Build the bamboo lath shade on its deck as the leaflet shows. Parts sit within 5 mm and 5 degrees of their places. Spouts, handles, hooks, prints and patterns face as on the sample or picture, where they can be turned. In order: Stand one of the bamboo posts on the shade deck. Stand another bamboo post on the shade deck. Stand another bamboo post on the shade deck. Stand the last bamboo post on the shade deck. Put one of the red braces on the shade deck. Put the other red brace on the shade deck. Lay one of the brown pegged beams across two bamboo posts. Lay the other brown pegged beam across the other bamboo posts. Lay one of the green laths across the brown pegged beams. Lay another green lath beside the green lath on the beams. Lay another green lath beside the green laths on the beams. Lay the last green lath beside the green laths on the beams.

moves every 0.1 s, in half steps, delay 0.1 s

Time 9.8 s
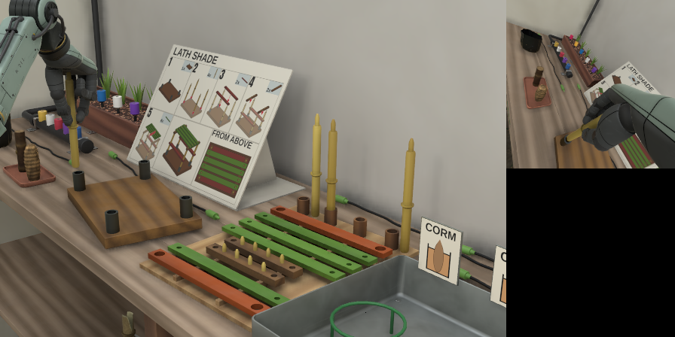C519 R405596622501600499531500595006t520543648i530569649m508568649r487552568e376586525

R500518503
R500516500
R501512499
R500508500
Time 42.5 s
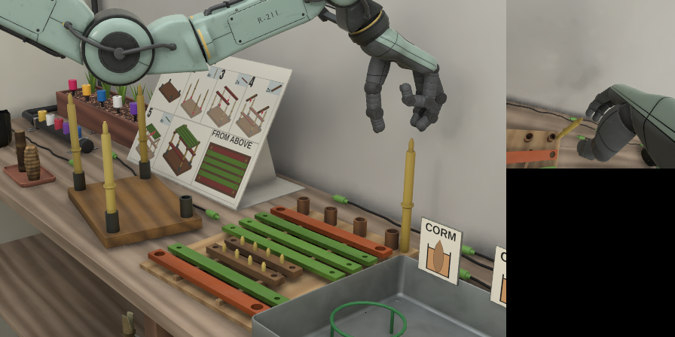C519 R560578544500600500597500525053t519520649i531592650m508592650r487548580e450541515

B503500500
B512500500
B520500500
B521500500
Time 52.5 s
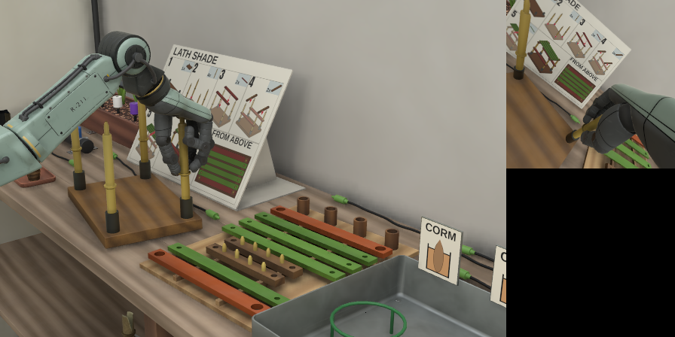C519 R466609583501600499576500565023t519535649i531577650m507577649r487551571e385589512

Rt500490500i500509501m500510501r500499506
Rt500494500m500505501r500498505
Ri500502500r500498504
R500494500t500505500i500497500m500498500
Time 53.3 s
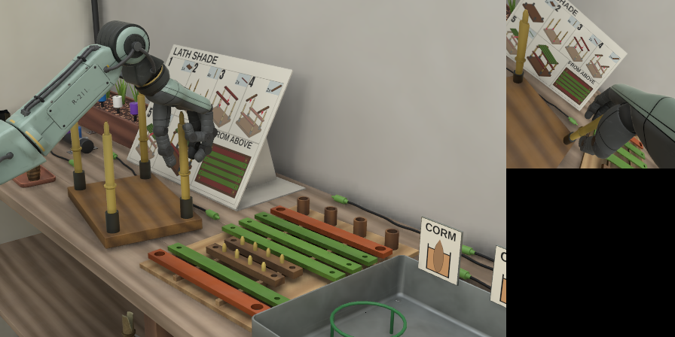C519 R466601583501600499576500565035t520530648i531584650m508584649r487548579e389588515

R500426500t500509498i499494499m500495499r500501498
R504450496t500499500i500499500m500499500r500500501
R516476482501500499500r500500501
R529500464502500496500
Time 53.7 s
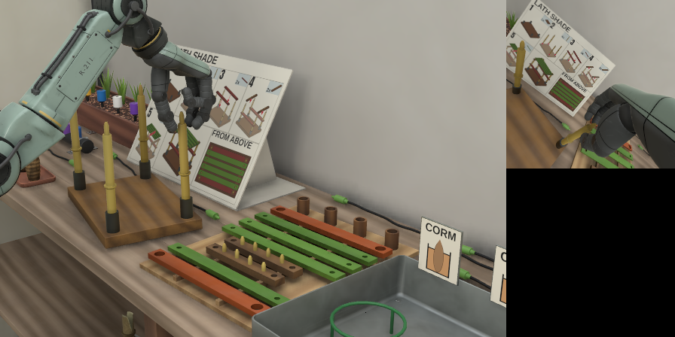C519 R467586582502600499576499565030t520533648i530581649m508582649r487548579e395586519

R534524440504498493500
R530542422509498492500
R523552411510500490500
R519558410509500489500
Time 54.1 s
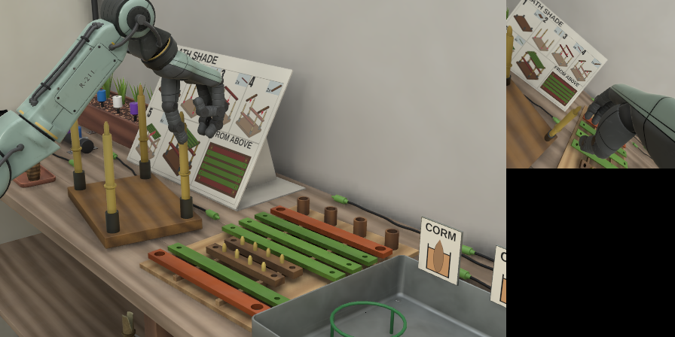C519 R474593568507600504575492565035t520529648i531583650m508583650r487548580e387589509

R514562410507500490500
R511564410507500493500
R507562411504500496500
R505562412
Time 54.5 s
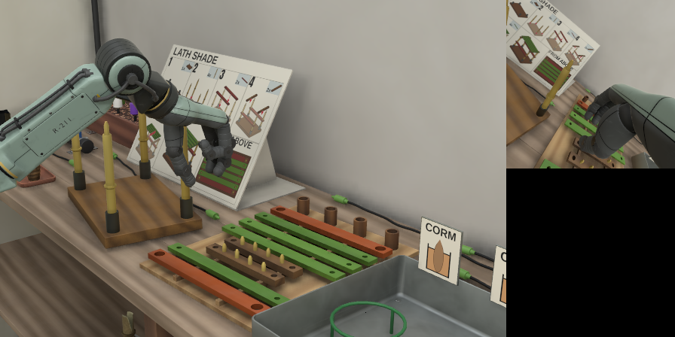C519 R477606548512599511574484565035t520529648i531583650m508583650r487548580e373590502

R504562411499498501500
R500558409497498503500
R498554411496500504500
R497548415494500506500
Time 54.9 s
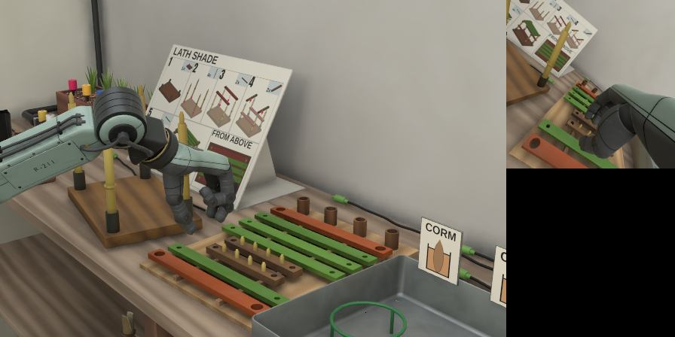C519 R478618531512599511574484566035t520529648i531583650m508583650r487548580e369590501

R496538432
R498526455
R499514479496502501500
hold
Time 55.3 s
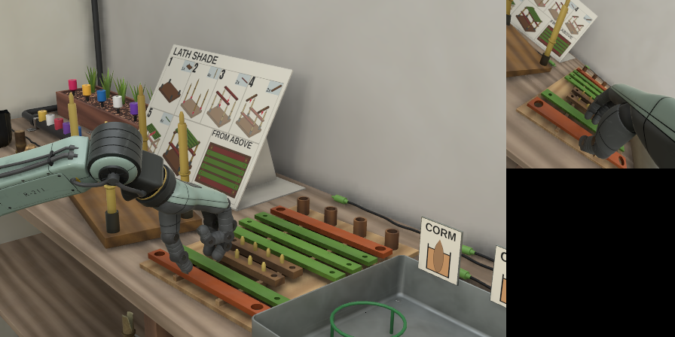C519 R477627515510599509574487566035t520529648i531583650m508583650r487548580e369590501

R500498500499500501500
hold
hold
R501510501
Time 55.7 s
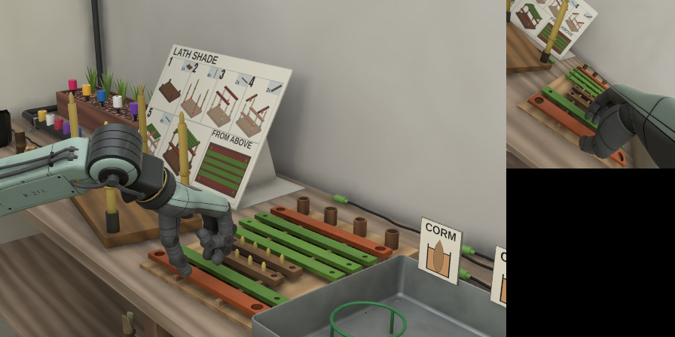C519 R477627515509599508574488566035t520529648i531583650m508583650r487548580e370590501

R503518503
R501522501
R500522500
R500524500
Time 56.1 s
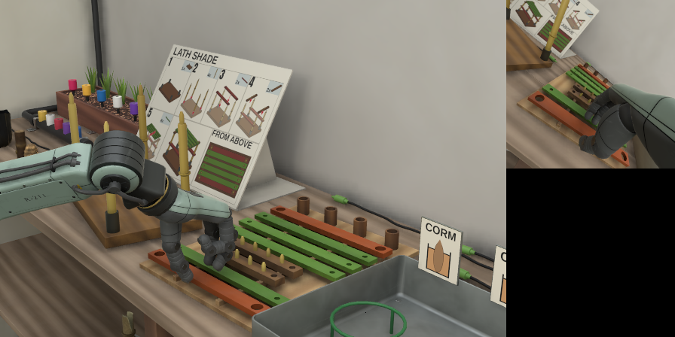C519 R477631515509599508574488566035t520529648i531583650m508583650r487548580e369590502

R500524500
R500514500
hold
hold
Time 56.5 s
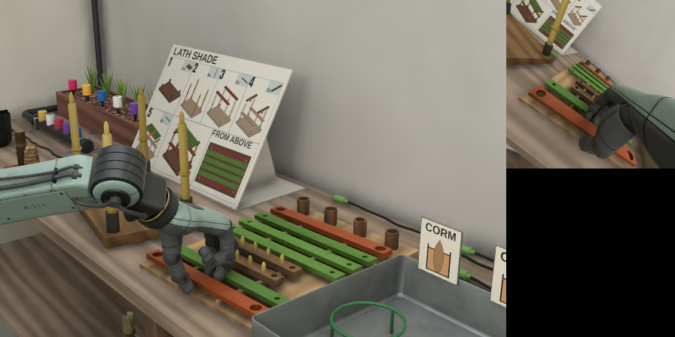C519 R477634515509599508574488566035t520529648i531583650m508584650r487548580e369590502

Rt500501500i500498500m500499500
Rt500504500i500495500m500495500
Ri500495500
Rt500504500i500495500m500495500
Rt500503500i500495500m500495500
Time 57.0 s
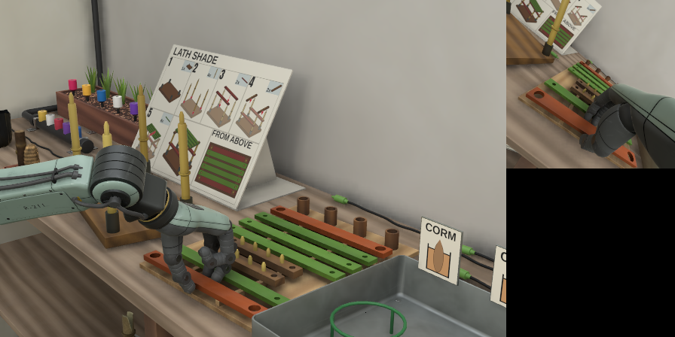C519 R477634515509599508574488566026t520533648i531578650m508579650r487548580e369590502

Rt500503500i500495500m500495500
Rt500502500i500499500m500499500
Rt500509498i499497499m500498499r500500498
Rt501516495i499494497m500495497r500500496
Rt501517495i499492497m500493497
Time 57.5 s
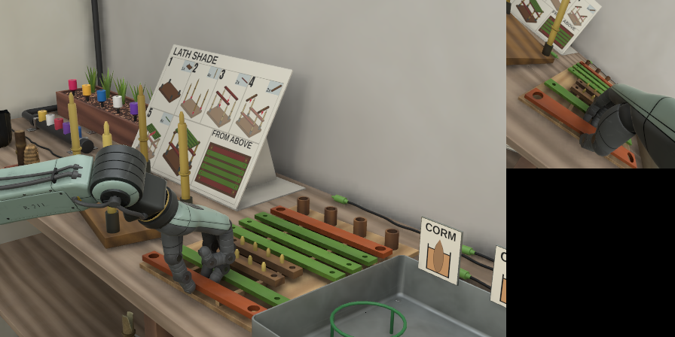C519 R477634515509599508574488566024t520533649i531576650m508577650r487548579e369590502

Rt502517495i499490497m499491496r500500496
Rm499491497r500500497
Rr500500497
Rr500501497
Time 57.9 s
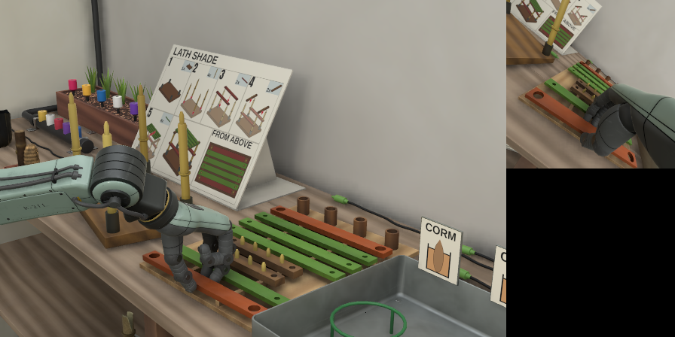C519 R477634515509599508574488566022t520535648i531575650m508576649r487548574e369590502

hold
Rr500501497
R500496500
R500492500r500501497
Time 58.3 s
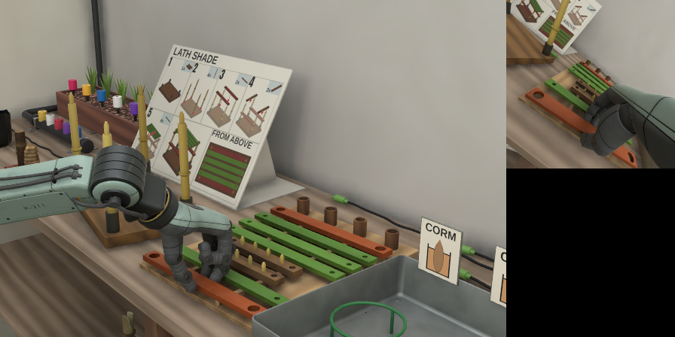C519 R477634515509599508574488566022t520535648i531575650m508576650r487550570e369590502

R500490500
R500488500
R499478501500500497500r500502499
R498464507
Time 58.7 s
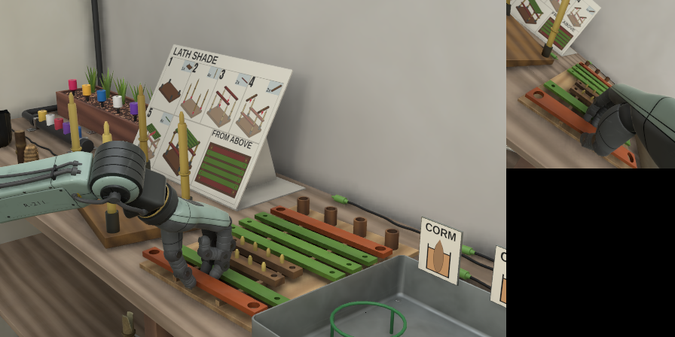C519 R477632515509599508574488566022t520535648i531575650m508576650r487550568e369590502

R495444524503502497500
R489430544504502496500
R484426559506504494500
R481426570507504493500
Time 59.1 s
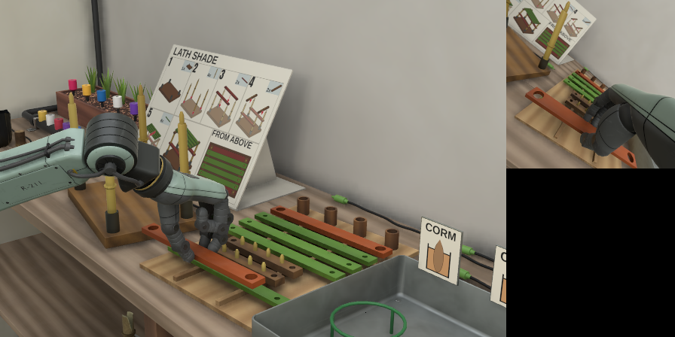C519 R476621520512599509575485565022t520535648i531575650m508576650r487552567e367590502

R478426573510506490500
R477428572512506486500
R474430571513508485500
R473432573515508483500
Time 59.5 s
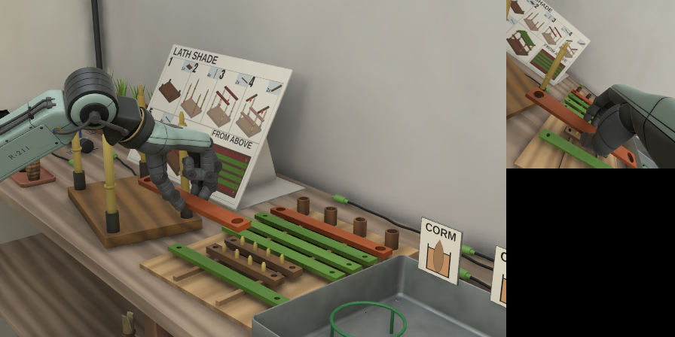C519 R472605536520597514576475560022t520535648i531575650m508576650r487552567e361590500

R473436573513510485500
R473440570512510486500
R474444569509508489500
R476448567506508492500
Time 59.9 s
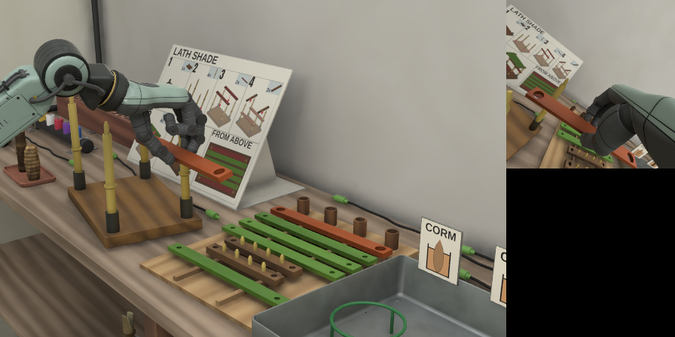C519 R466588554533592521577461550022t520535648i531575650m508576650r487552567e356589494

R477452569503508497500
R478456570498508504500
R480458572497508508500
R483464575494508514500
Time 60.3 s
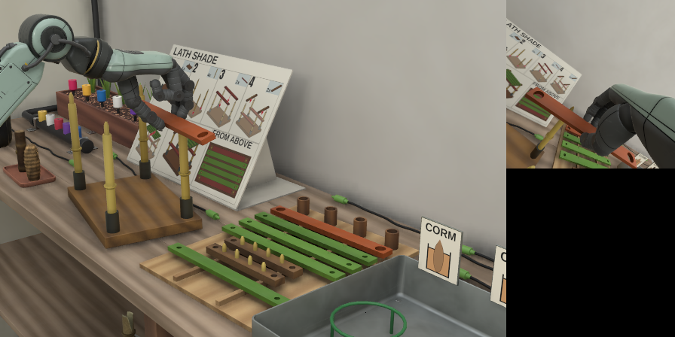C519 R461579568536591520579459546022t520535648i531575650m508576650r487552567e364590496

R484468579491506517500
R484472582491506520500
R485478589490506521500
R485484594490504521500
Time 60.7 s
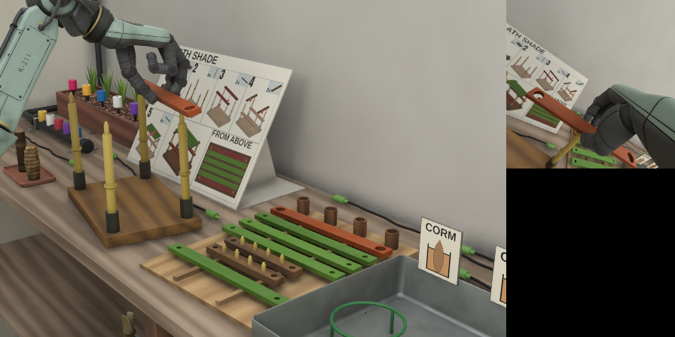C519 R457572584526596513586471542022t520535648i531575650m508576650r487552567e382589514

R488492597492502518500
R489500593494502514500
R493508571497502508500
R495512547498502504500
